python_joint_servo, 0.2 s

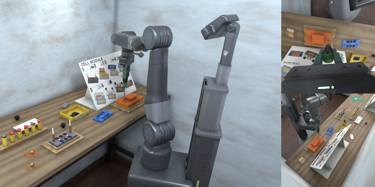R joints 48 18 78 0 84 -36, 309 -372 1035, 0 0 -100, 20 98 0, 31. Torso joints 342. Base. Camera 15 1059 1587, 12 -90 -41, -98 -17 8
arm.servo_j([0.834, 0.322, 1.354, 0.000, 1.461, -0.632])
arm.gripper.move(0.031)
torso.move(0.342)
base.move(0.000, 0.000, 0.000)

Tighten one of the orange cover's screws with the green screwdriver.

arm.servo_j([0.831, 0.323, 1.359, -0.002, 1.455, -0.132])
arm.gripper.move(0.022)
